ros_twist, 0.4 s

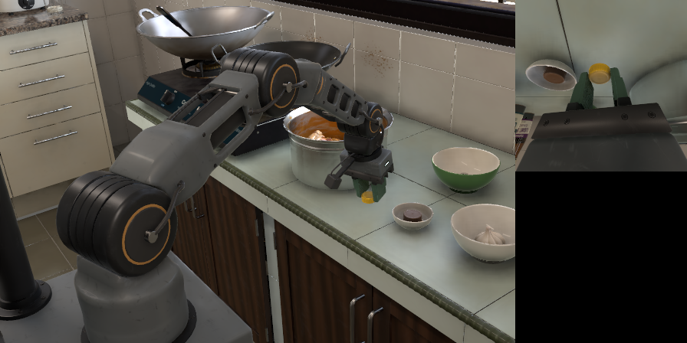R 671 195 63, 22 7 -97, -28 96 0, 30. Camera -129 -662 694, 47 77 -44, 83 -55 -8

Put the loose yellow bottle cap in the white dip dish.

twist: {linear: {x: 0.045, y: -0.159, z: 0.061}, angular: {x: 0.11, y: -0.43, z: -0.20}}
gripper: {position: 0.001}
